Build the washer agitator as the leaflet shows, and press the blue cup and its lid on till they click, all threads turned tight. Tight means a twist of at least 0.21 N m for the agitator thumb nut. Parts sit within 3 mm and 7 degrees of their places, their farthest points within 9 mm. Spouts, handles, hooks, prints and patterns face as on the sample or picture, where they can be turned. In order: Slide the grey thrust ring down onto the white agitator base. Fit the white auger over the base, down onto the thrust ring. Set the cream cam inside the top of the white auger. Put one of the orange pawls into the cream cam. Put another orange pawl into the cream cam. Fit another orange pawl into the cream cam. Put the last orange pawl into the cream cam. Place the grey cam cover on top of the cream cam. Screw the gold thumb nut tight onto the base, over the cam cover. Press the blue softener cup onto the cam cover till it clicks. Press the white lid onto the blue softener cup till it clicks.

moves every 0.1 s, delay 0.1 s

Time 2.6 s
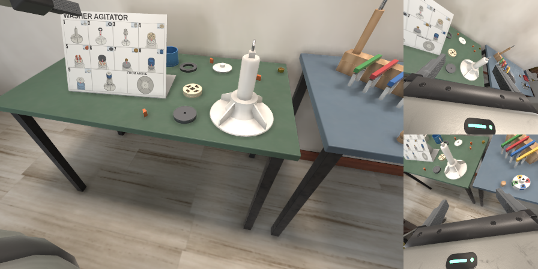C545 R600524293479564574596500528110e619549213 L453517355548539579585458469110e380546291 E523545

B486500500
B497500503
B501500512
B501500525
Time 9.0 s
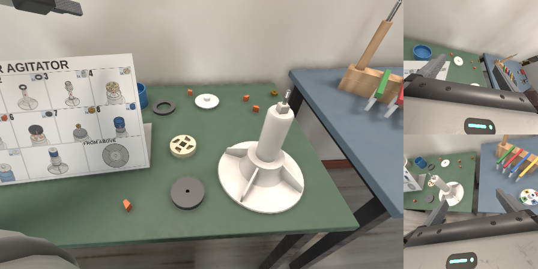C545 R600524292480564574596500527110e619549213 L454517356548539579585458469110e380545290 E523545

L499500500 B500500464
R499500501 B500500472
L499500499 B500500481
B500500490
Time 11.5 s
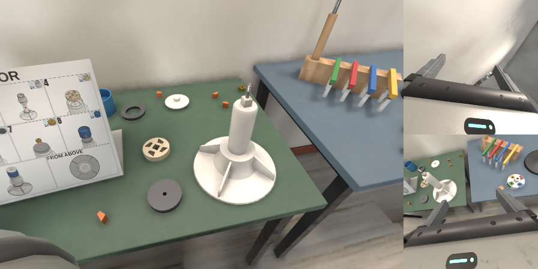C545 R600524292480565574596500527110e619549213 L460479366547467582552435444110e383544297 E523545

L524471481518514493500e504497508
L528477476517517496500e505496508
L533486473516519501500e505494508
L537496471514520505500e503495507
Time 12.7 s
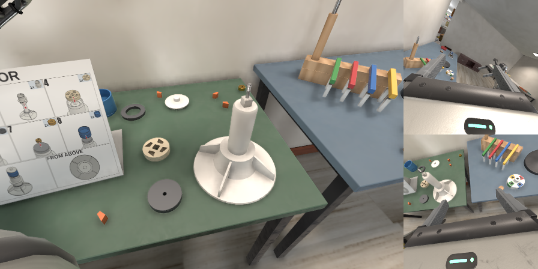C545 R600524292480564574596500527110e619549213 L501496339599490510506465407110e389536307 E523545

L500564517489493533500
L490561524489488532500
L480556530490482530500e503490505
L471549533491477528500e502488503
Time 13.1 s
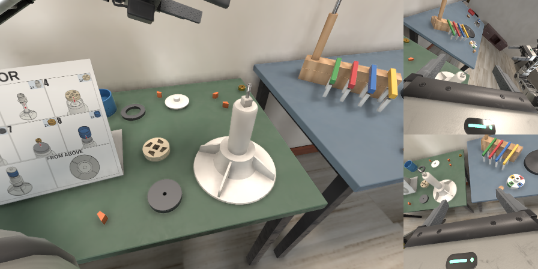C545 R600524292480565574596500527110e619549213 L500524347590540520537460416110e391532309 E523545

Re500499498 L464540535493474525500e502488503
L459531536495471522500e504490503
L455522535497469519500e504491503
L453513531499469516500e503490502
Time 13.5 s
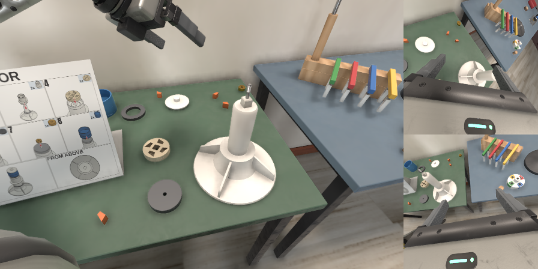C545 R600524292480565574596500527110e619549212 L483540363555570545579474444110e391527310 E523545

L453506528502470513500e502491501
L455500524504471511500e500492500
L457496520505473509500e502492501
L461492516506475507500e502493501
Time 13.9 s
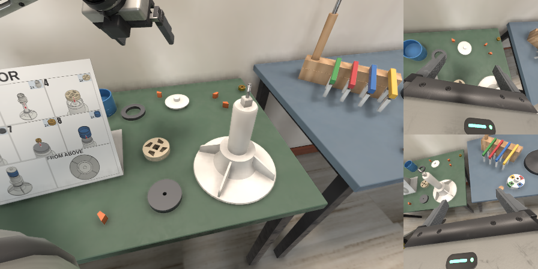C545 R600524292480565574596500527110e619549213 L463542375516575564598492484110e392523310 E523545

L466491512507478505500e501494500
L471491509507481504500e501495500
L475491506506484503500e501495500
L481492504504488502500
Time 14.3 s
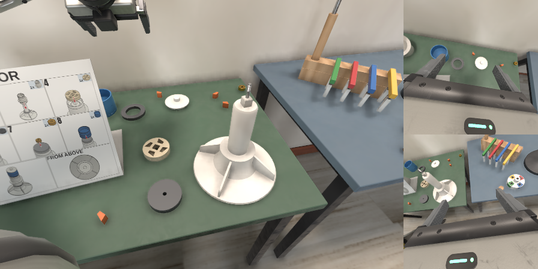C545 R600524292480564574596500527110e619549213 L448538380488568572599499516110e392521310 E523545

L486494503503491501500
L492497502503495501500
hold
L500500500
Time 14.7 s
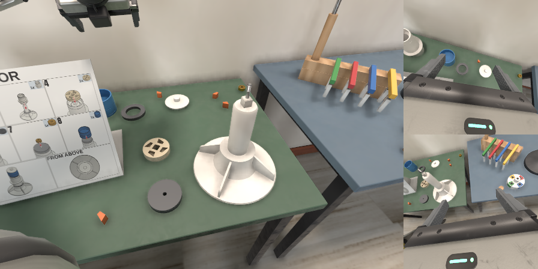C545 R600524292480565574596500527110e619549212 L443536382479564574596500528110e393520310 E523545

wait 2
L505508505500495500500
L510517512500491500500
L515529518500486500500
L517538522500482500500
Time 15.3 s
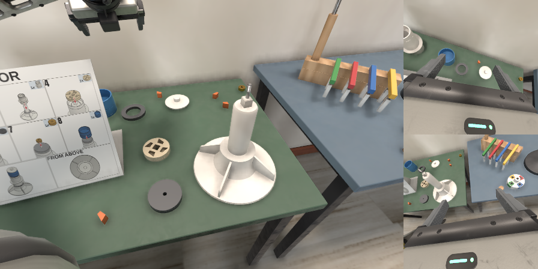C545 R600524292480564574596500527110e619549212 L445540384474564572594500534110e396520314 E523545

L515546523500479500500e542505529
L510553522500478500500e544509526
L501557517501477500500e538518520
L492559512501477500500
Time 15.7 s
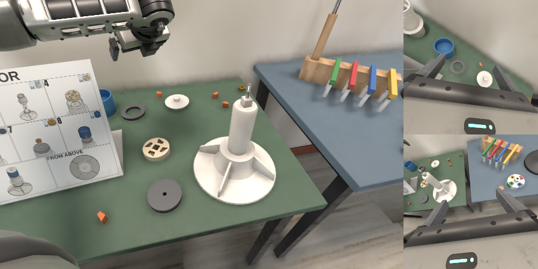C545 R600524292480564574596500527110e619549213 L452559394453564561579500561110e414522326 E523545

L483559508500477500500
L478557504500478500500
L477552500500480500500
L477544498500482500500
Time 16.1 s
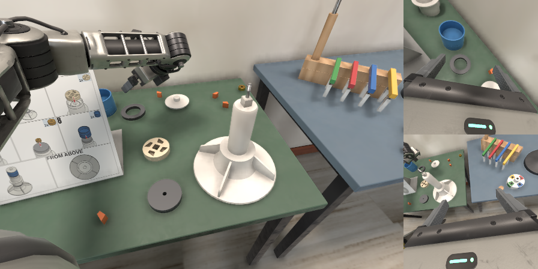C545 R600524292480565574596500527110e619549213 L445585398434564541553500585110e427534331 E523545

L482533498500486500500
L488522498500491500500
L495511499500496500500
hold
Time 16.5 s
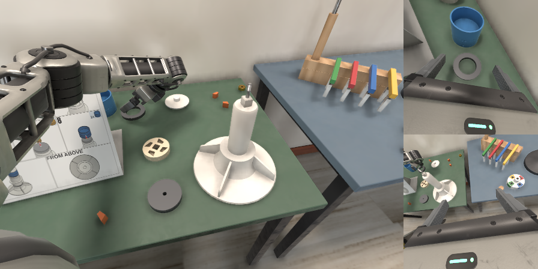C545 R600524292480565574596500527110e619549212 L437601397427563525533500594110e433543331 E523545

hold
hold
L495506502
L491513503
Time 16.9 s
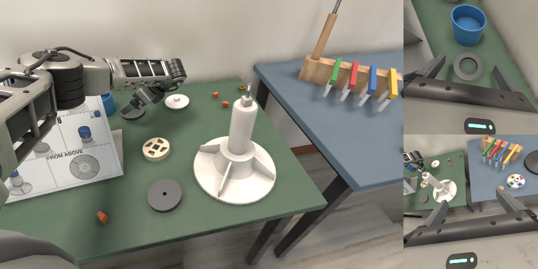C545 R600524292480564574596500527110e619549213 L437602397427563525532500595110e434543331 E523545

L490517503
L492518502
L495517501
L498514501
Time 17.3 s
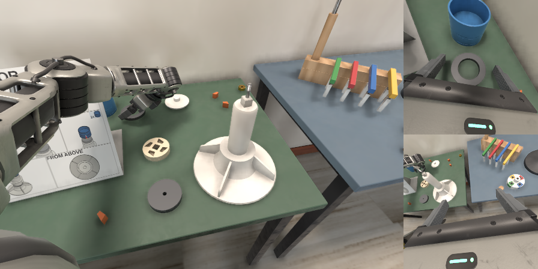C545 R600524292480564574596500527110e619549213 L433609398427563525532500595110e434546330 E523545

L499508501
hold
hold
L500499500500500500470
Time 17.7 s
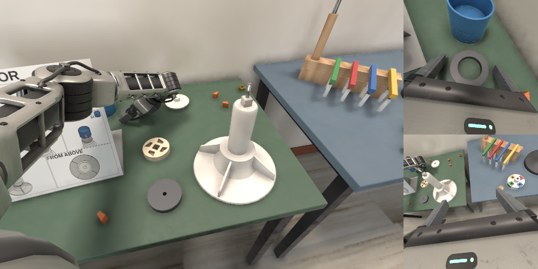C545 R600524292480564574596500527110e619549213 L432612398427563525532500595110e436549330 E523545

hold
hold
hold
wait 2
L501489500500501500500
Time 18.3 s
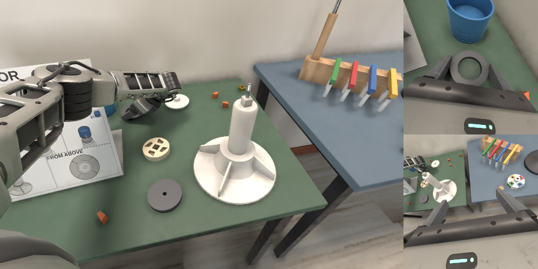C545 R600524292480564574596500527110e619549213 L432612398427563525532500595085e436549330 E523545

L503477500500504500500
L509465500500509500500
L517458499500514500500
L526452497500517500500
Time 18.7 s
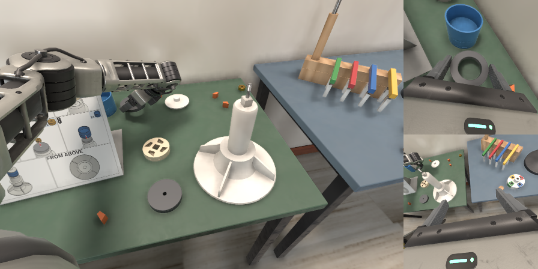C545 R600524292480564574596500527110e619549212 L435600398430563532542500591085e430543330 E523545

L533450495500519500500
L538451493500520500500e492474500
L541453491500520500500
L543455489500520500500
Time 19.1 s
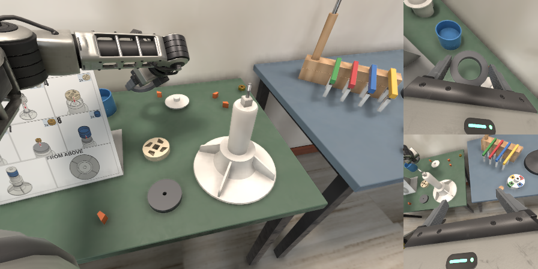C545 R600524292480564574596500527110e619549213 L451579396442563552567500575085e423532330 E523545

L545457488500520500500
L547459486500519500500
L548461483500519500500
L548463480500520500500
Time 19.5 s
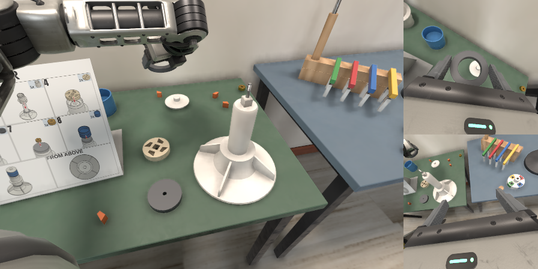C545 R600524292480565574596500527110e619548213 L471560389461563567586500551085e424523330 E523545

L548466478500520500500e513481501
L549469474500520500500e515482501
L549472470500520500500e517485501
L548477465500520500500e516485500
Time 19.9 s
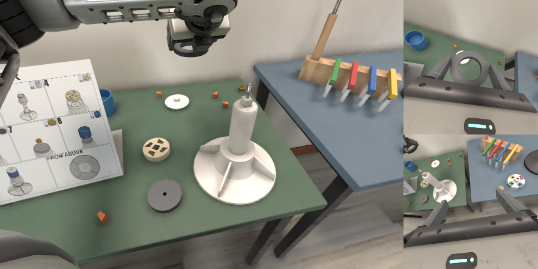C545 R600524292480565574596500527110e619549212 L492545378483563576597500523085e429516330 E523545

L546482460500520500500
L541491453500520500500
L536499449500520500500
L529505451499518500500
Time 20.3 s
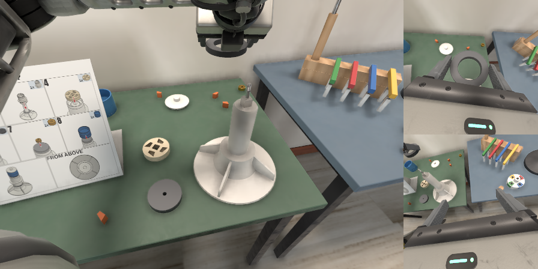C545 R600524292480565574596500527110e619549212 L511539359506563578600500492085e437510330 E523545

L521510456499516500500
L514510466500512500500
L509508477500508500500
L504504488499504500500
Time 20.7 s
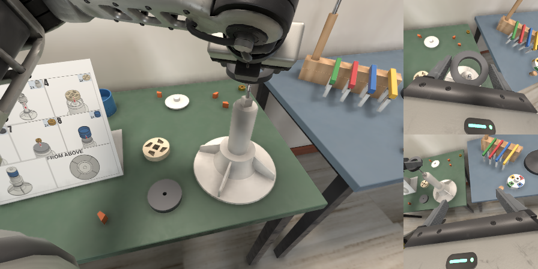C545 R600524292480565574596500527110e619549212 L520542341523563574595500470085e442511331 E523545

L501501497
hold
hold
L500510500
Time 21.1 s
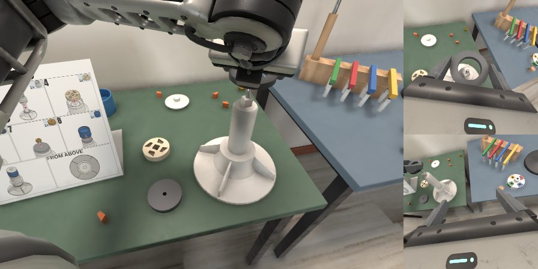C545 R600524292480564574596500527110e619549212 L520543339525564573595500468085e442511331 E523545

L499521500
L499527501
L499527501e501511502
L500523500e500508502
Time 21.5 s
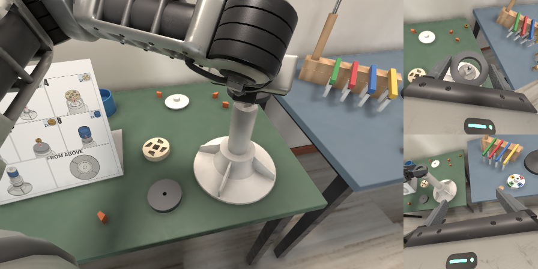C545 R600524292480565574596500527110e619549212 L520552340524564573595500468085e442515332 E523545

L500518500
L500515500
L500515500
L500520500
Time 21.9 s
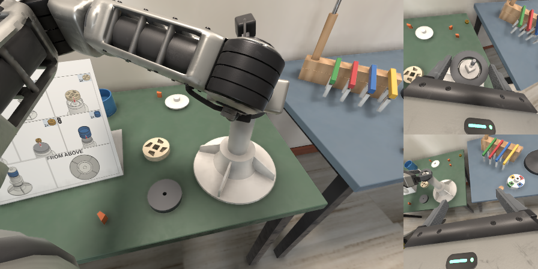C545 R600524292480565574596500527110e619549212 L520560340524563573595500468085e443519332 E523545

L500527500
L500534500
L500539500
L500541500e504520500
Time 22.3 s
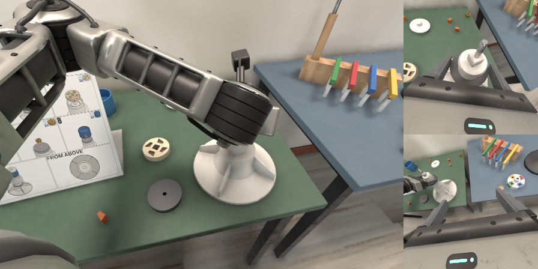C545 R600524292480565574596500527110e619549212 L520573340524564573595500468085e444526333 E523545

L500538499e504519500
L500530499e503514500
L500521500e503512499
L500514500e502509499
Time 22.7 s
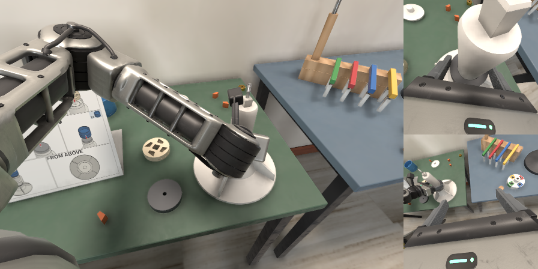C545 R600524292480565574596500527110e619549212 L520588340524563573595500468085e446534333 E523545

L499511500e499506500
L500506500e500503500
hold
hold
L500501500500500500514
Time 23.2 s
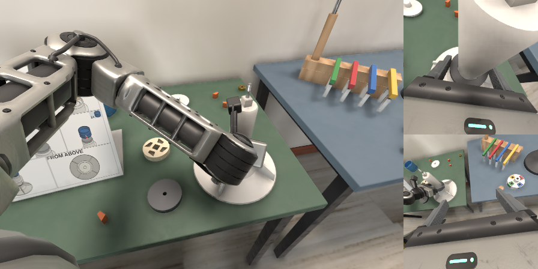C545 R600524292480564574596500527110e619549213 L520592340524563573595500468085e446537333 E523545

hold
hold
hold
L500499498
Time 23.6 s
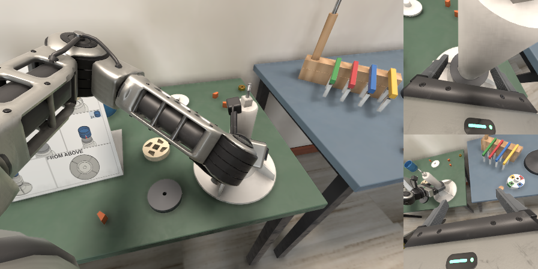C545 R600524292480565574596500527110e619549212 L520592340524563574595500468099e446537333 E523545

L497496492
L495493484
L494490480
L493490479e507490501
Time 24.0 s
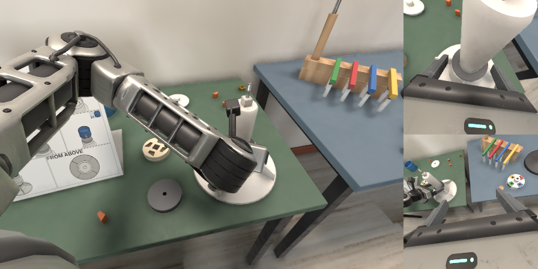C545 R600524292480564574596500527110e619549213 L518590335524563573595500468099e447537333 E523545

L493489480e511482501
L494487482e513478501
L497480488e510469500
L499472495e505462498
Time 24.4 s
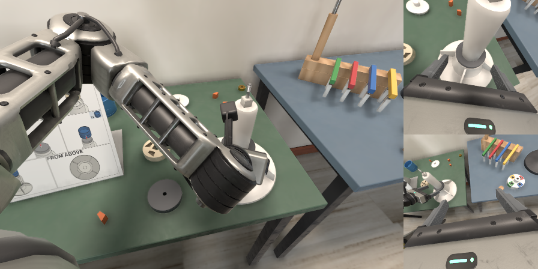C545 R600524292480564574596500527110e619549212 L516584326525563573595500468099e451531333 E523545

L500473500e498469498
L500479502
L500489503500500500500
hold
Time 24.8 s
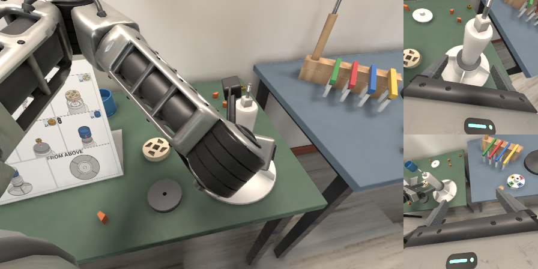C545 R600524292480564574596500527110e619549212 L516574326525563573595500468099e451518332 E523545

hold
L500500500
L500499500
R500495500e500497502 L500495500e500494500
R500487500e500488502 L500487500e500486500
